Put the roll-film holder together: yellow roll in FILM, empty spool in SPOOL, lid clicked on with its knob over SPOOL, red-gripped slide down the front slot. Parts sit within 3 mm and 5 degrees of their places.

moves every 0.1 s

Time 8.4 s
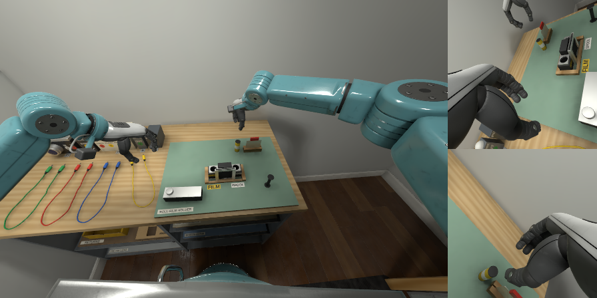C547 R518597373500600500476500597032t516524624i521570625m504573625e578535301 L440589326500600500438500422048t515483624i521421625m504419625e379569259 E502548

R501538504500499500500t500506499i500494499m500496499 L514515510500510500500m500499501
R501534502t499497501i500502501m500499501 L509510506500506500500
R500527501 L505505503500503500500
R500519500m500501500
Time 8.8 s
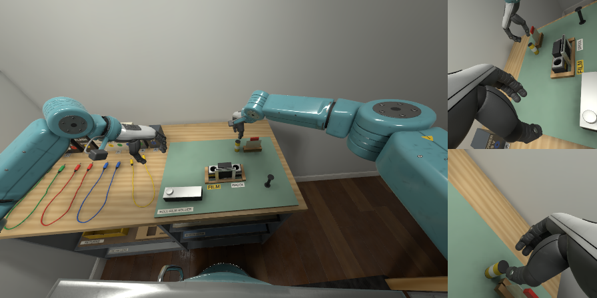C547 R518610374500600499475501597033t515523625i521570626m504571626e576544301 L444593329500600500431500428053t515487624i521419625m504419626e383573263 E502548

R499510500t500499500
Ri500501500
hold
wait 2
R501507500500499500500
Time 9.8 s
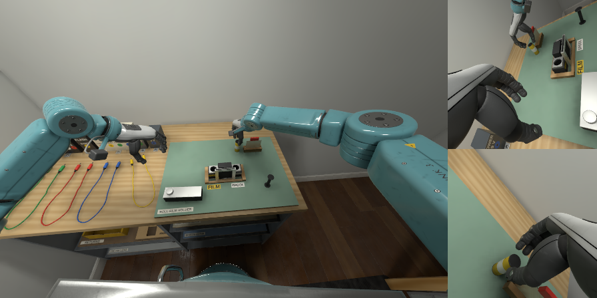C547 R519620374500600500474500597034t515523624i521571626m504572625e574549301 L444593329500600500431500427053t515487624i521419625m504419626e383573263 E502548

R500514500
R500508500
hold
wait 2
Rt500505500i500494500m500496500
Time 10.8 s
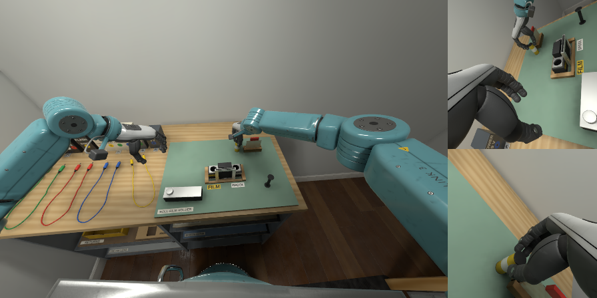C547 R519623374500600500474500597024t515528624i521565626m504568625e574551301 L444593329500600500431500427053t515487624i521419625m504419626e383573263 E502548

Rt500504500i500494500m500496501
Rt500499499i500499499m500496500
Rt500499500m500495500
Rm500494500
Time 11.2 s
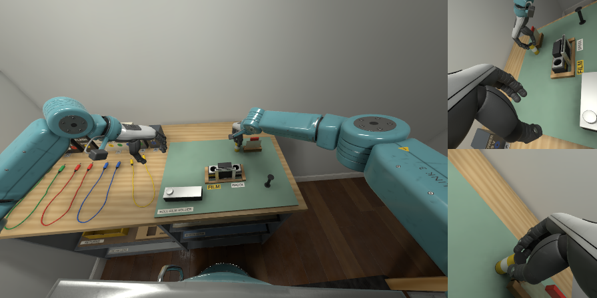C547 R519623374500600501474500597020t515527624i521562625m504562625e574551301 L444593329500600500431500427053t515487624i521419625m504419626e383573263 E502548

Rt500502500i500498500m500500499
Rt501509498i500495499m500500499
Rt501515496i499491498m500498498
Rt501515496i499491497
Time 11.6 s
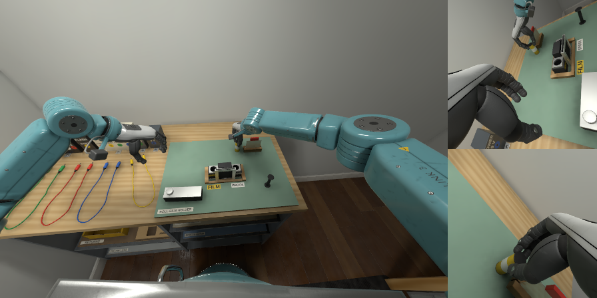C547 R519623374500600500474500597018t515529624i521561625m504562625e574551301 L444593329500600500431500427053t515487624i521419625m504419626e383573263 E502548

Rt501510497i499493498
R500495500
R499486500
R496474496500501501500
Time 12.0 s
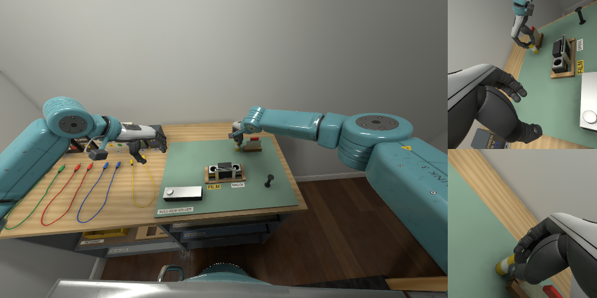C547 R519620374500600501474500597017t515530624i521561625m504562625e574550301 L444593329500600500431500427053t515487624i521419625m504419626e383573263 E502548

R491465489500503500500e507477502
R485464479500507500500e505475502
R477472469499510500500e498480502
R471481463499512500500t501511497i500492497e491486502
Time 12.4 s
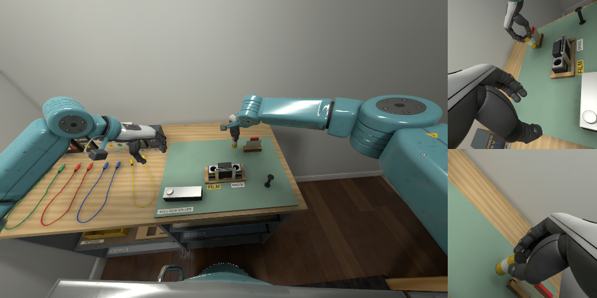C547 R512607365500600500483500599017t515530624i521561625m504562625e576541301 L444593329500600500431500427053t515487624i521419625m504419626e383573263 E502548

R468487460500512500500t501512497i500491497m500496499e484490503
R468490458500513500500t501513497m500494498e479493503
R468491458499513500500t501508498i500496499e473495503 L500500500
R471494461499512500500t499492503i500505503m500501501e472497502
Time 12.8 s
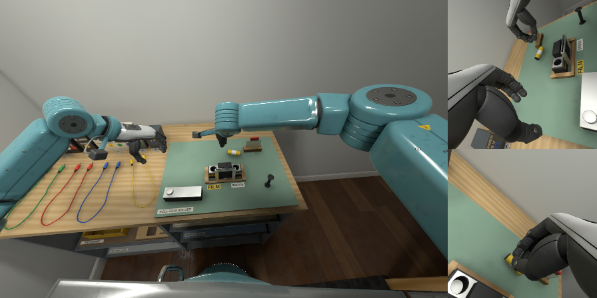C547 R501602351500600501499499600000t516541621i521553623m504558624e568538303 L444593329500600500431500427053t515487624i521419625m504419626e383573263 E502548

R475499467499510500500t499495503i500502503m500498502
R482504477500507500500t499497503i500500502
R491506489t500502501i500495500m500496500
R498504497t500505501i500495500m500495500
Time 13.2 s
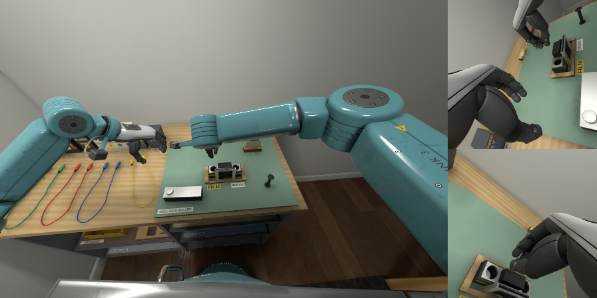C547 R491602338500600501512499599003t515537625i521554626m504555625e560538303 L444593329500600500431500427053t515487624i521419625m504419626e383573263 E502548

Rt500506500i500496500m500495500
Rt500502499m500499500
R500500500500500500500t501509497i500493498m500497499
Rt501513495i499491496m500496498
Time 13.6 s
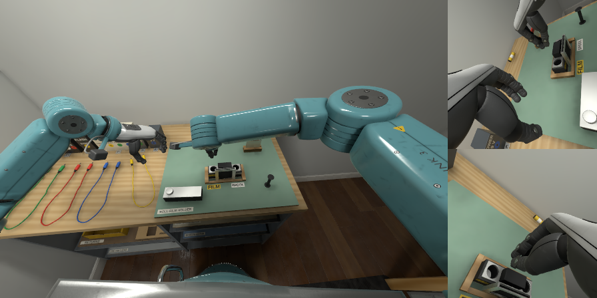C547 R491603338500600500512500599000t515541624i521551626m504552625e560539303 L444593329500600500431500427053t515487624i521419625m504419626e383573263 E502548

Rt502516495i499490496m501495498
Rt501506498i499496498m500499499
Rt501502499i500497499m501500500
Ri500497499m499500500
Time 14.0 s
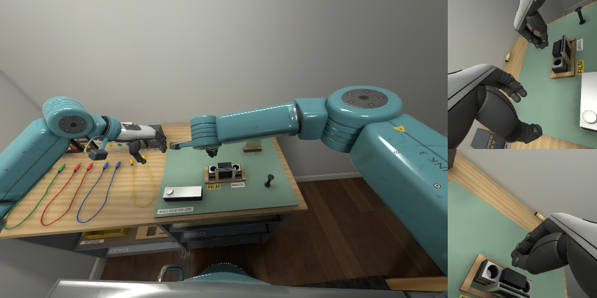C547 R491603338500600500512500599000t514543624i521551626m504550625e560539303 L444593329500600500431500427053t515487624i521419625m504419626e383573263 E502548

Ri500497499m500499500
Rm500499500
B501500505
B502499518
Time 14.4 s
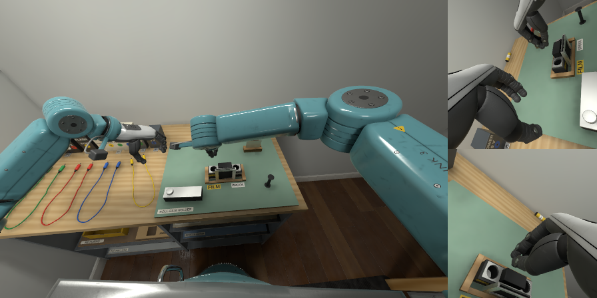C547 R491603338500600500512500599000t514542624i522551626m504550625e560539303 L444593329500600500431500427053t515487624i521419625m504419626e383573263 E502548

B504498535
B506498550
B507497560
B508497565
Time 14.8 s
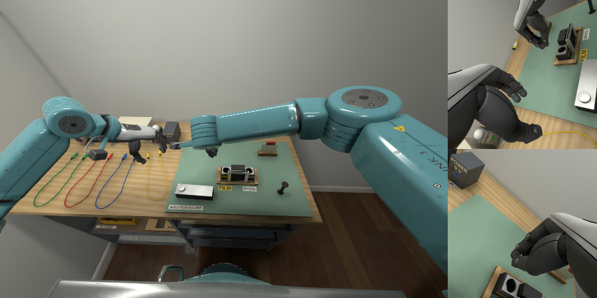C547 R491603338500600500512500599000t514542624i522551626m504550625e560539303 L444593329500600500431500427053t515487624i521419625m504419626e383573263 E502548

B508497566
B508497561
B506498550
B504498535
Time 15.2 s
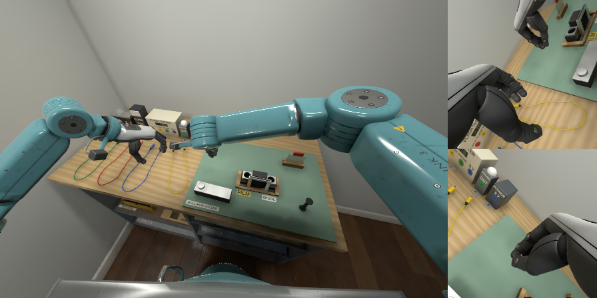C547 R491603338500600500512500599000t515542624i522551626m504550625e560539303 L444593329500600500431500427053t515487624i521419625m504419626e383573263 E502548

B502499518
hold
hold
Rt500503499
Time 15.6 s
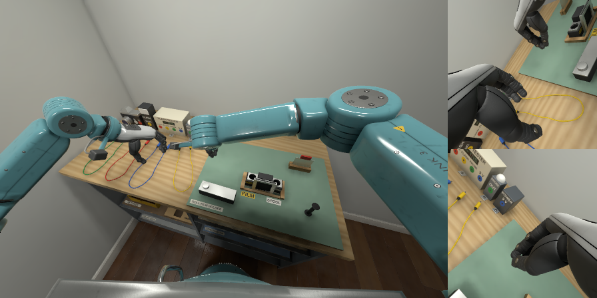C547 R491603338500600500512500599000t515542624i522551626m504550625e560539303 L444593329500600500431500427053t515487624i521419625m504419626e383573263 E502548

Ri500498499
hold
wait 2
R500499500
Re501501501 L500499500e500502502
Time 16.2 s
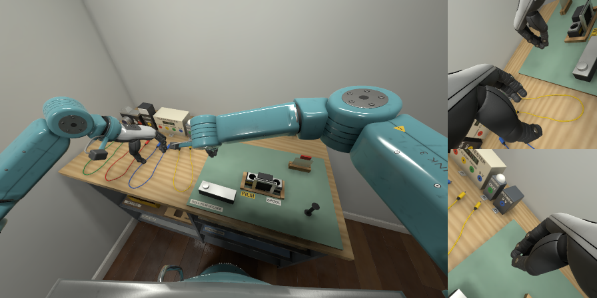C547 R491602338500600500512500599000t514542624i522552626m504550625e560539303 L444592329500600500431500427053t515487624i521419625m504419626e383573263 E502548

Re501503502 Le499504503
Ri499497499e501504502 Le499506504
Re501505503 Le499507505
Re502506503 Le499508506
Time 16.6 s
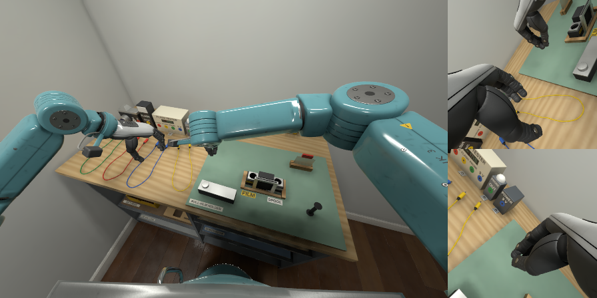C547 R491599337500600500512500599000t514542624i522552626m504550625e560537303 L444589328500600500431500427053t515487624i521419625m504419626e383572263 E502548

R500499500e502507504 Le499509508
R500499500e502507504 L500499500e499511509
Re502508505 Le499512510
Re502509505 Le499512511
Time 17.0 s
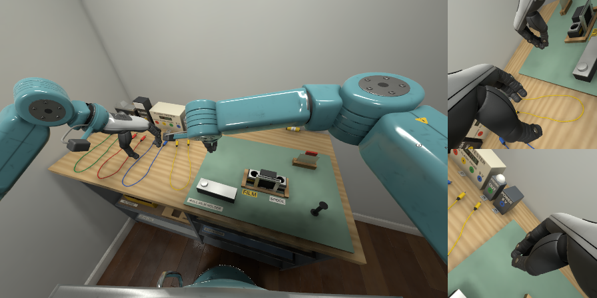C547 R491591334500600500512500599000t514542624i521552626m504550625e561532302 L444581325500600500431500427053t515487624i521419625m504419626e382568264 E502548

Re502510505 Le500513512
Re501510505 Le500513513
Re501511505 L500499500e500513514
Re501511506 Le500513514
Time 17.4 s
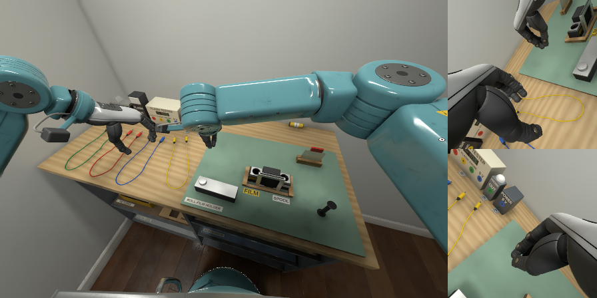C547 R491582331500600500512500599000t514542624i521552626m504550625e562527300 L443571322500600500431500427053t515487624i521419625m504419626e382564266 E502548

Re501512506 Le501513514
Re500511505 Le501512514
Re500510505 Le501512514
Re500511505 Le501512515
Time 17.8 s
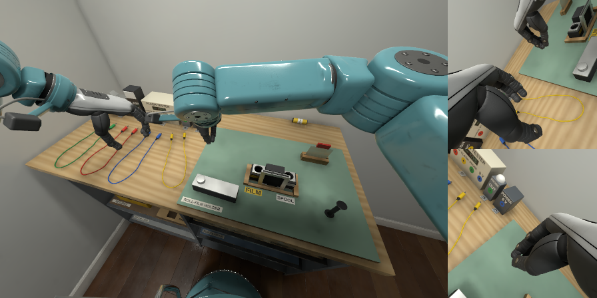C547 R491573327500600501512500599000t514542624i521552626m504550625e562523299 L443563318500600500431500427053t515487624i521419625m504419626e382561268 E502548

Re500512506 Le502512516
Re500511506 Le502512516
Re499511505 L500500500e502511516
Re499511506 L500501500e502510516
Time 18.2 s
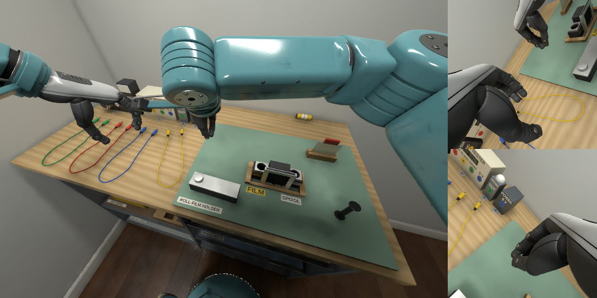C547 R491565324500600501512500599000t514542624i521552626m504550625e562520297 L443554314500600500431500427053t515487624i521419625m504419626e383557271 E502548

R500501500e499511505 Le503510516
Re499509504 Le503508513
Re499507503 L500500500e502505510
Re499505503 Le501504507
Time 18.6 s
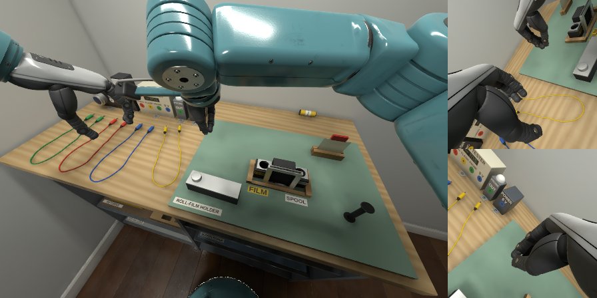C547 R491557320500600501512500599000t514542624i521552626m504550625e561516296 L443547310500600500431500427053t515487624i521419625m504419626e384553273 E502548

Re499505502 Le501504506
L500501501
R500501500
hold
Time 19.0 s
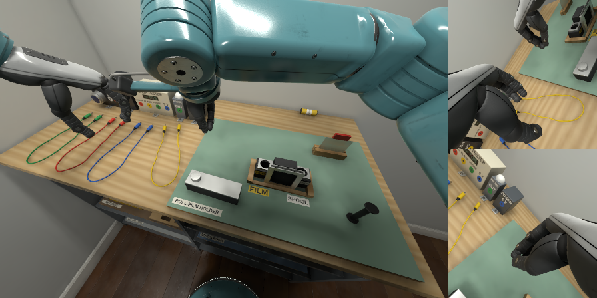C547 R491555319500600501512499599000t514542624i521552626m504550625e561515295 L443545310500600500431500427053t515487624i521419625m504419626e384552274 E502548

hold
hold
hold
hold
R507501504500497498500t500498500i500502501m500504501e508496499
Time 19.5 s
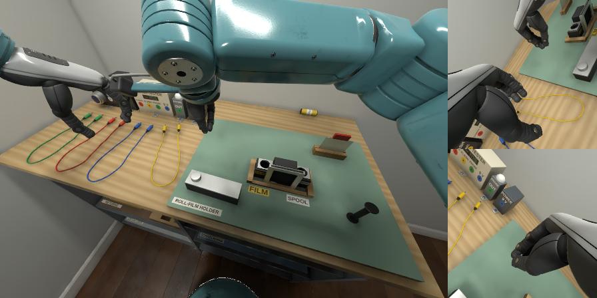C547 R491556319500600500512500599000t514542624i521552626m504550625e561515295 L443545310500600500431500427053t515487624i521419625m504419626e384552274 E502548

R515502508500493496500t500480503i501520504m499518503e518491497
R525502513500490494500t500462502i503539502m500537502e526491496
R531501517500487493500t500457500i500541499m500537500
R535503519500485491500i499529496
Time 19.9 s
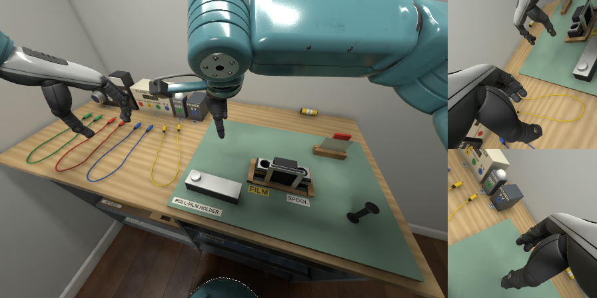C547 R502556325509600501495499600068t514504626i523587629m504586627e571512294 L443545309500600500431500427053t515487624i521419625m504419626e384552274 E502548

R536503520500485491500t501485498i498515497m500515498
R536503518501485491500t501496499i499508497
R536503518502485491500i500505498m500505499
R535503518502485491500i500505498
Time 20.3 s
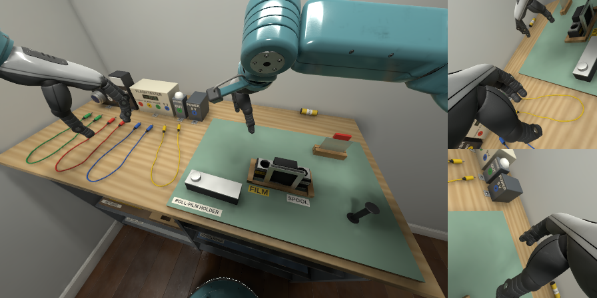C547 R518557333521598506473499596084t515497625i521594628m504597626e585515291 L443545309500600500431500427053t515487624i521419625m504419626e384552274 E502548

R535503519502485492500i500504498
R536503518503485492500i500504498
R536503518504485492500i500504498
R536503518504485492500i500505498
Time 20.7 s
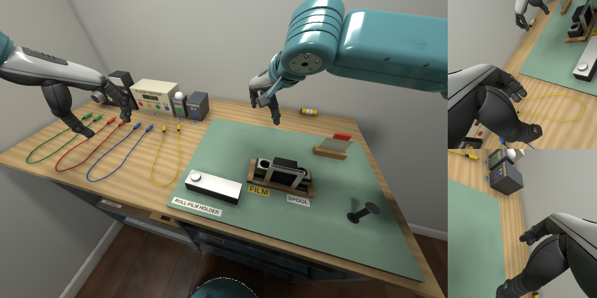C547 R533558341530594516453500588084t515497625i521593628m504597625e597518287 L443545309500600500431500427053t515487624i521419625m504419626e384552274 E502548

R536503518505485492500i500505498
R537502518505485492500i500505498
R536503517505484493500i500504498
R537503517506485493500i500504498
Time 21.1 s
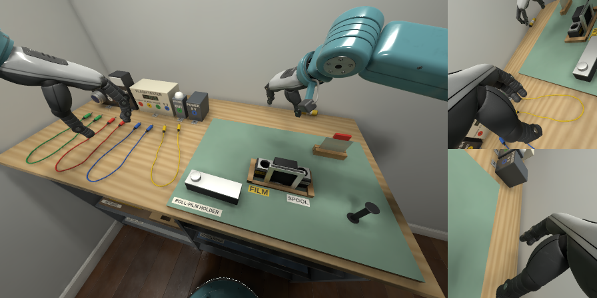C547 R549559349534589530434500576084t515497625i521594628m504597625e609522280 L443545309500600500431500427053t515487624i521419625m504419626e384552274 E502548

R537503518506485493500i501504498
R537503518506485494500i501504498
R537504518507485494500i501504498
R537503517508485494500i500504498
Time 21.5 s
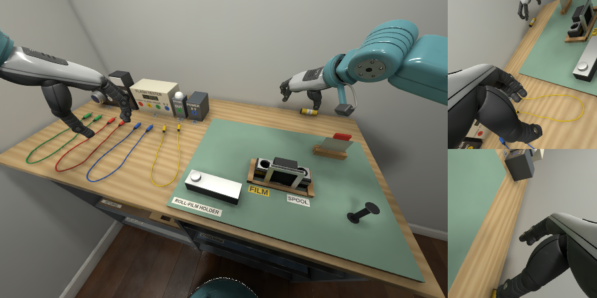C547 R562560356534583544421500562084t515497625i521594628m504597625e618527272 L443545309500600500431500427053t515487624i521419625m504419626e384552274 E502548

R537503517508485495500i500504498
R537503518507484495500i500505498e514506483
R538505518507484495500i500505498
R537506518508485496500i500505498
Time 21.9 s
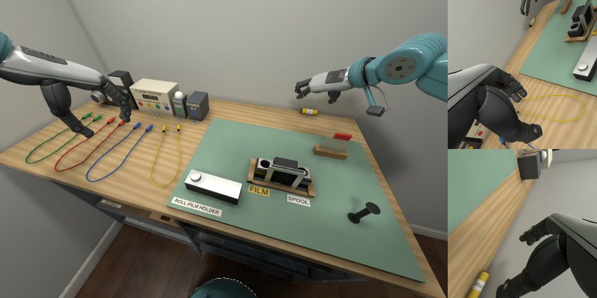C547 R578561363528575560409500543084t515497625i521594628m504597625e624530266 L443545309500600500431500427053t515487624i521419625m504419626e384552274 E502548

R535511518508486497500i500504498
R528519517507490498500i500504498
R519527516504494498500i500504498
R510531513502497498500i500504498
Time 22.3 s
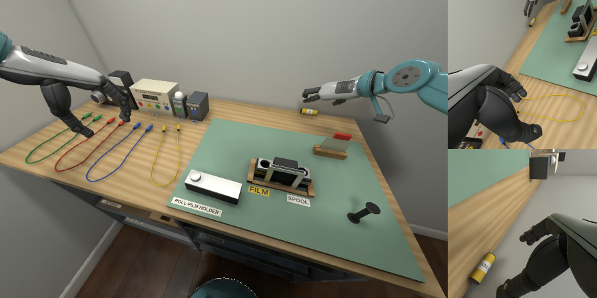C547 R590568371521569569404500529084t515497625i521594628m504597625e624537265 L443545309500600500431500427053t515487624i521419625m504419626e384552274 E502548

R504529510501498499500i500504498
R502524507i501504498
R502518505i501504498
R500510503i501504498
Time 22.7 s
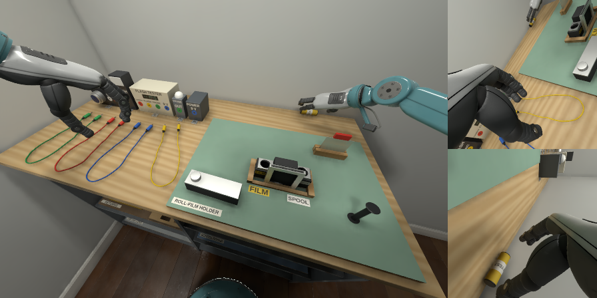C547 R591579374520568570404500527084t515497625i521594628m504597625e623542267 L443545309500600500431500427053t515487624i521419625m504419626e384552274 E502548

Ri500505498
Ri500505498
Ri500505498
Ri500504498
R501502503i500504498
R503507508i500504498e495501506
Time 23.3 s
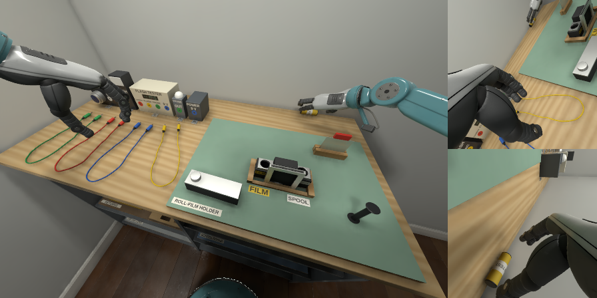C547 R591579375520568570404500527084t515497625i521594628m504597625e622542268 L443545309500600500431500427053t515487624i521419625m504419626e384552274 E502548

R505513512i500504498
R505514515i500504498
R505514515500501500500i500504498
R504512514i500504498
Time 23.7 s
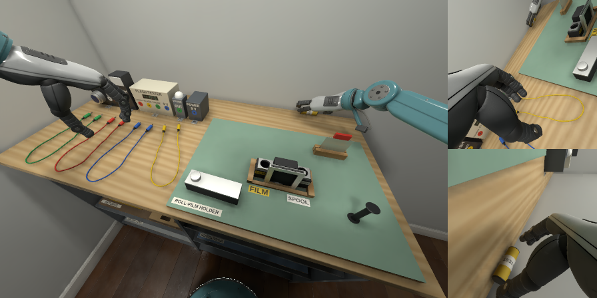C547 R593585381520568570404500527084t515497625i521594628m504597625e618545273 L443545309500600500431500427053t515487624i521419625m504419626e384552274 E502548

R503511511i501505498
R503509510500500500500i501505498
R502507507i501505498
Ri500504498
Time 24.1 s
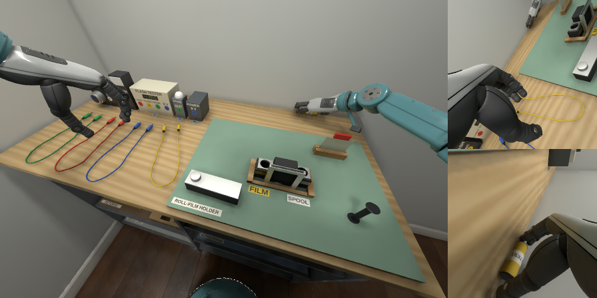C547 R594589385520568570404500528084t515497625i521594628m504597625e614548276 L443545309500600500431500427053t515487624i521419625m504419626e384552274 E502548

Ri500504498
Ri500504498
Ri500504498
Rt500502500i500508498m500497500
Rt500508500i500502498m500492500
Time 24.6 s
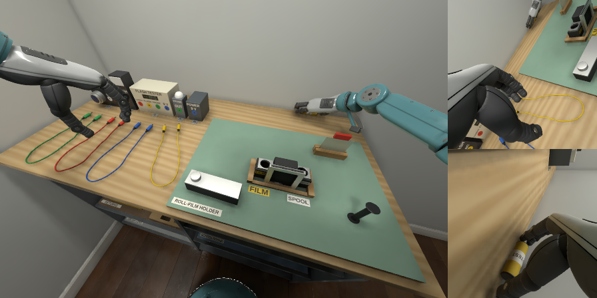C547 R594589385520568570404500528084t515498625i521597627m504596625e614548276 L443545309500600500431500427053t515487624i521419625m504419626e384552274 E502548

Rt500511500i500497498m500488500
Rt500511500i500493499m500488500
Rt500509500i500492499m500495500
Rt500503500i500490500m500495500
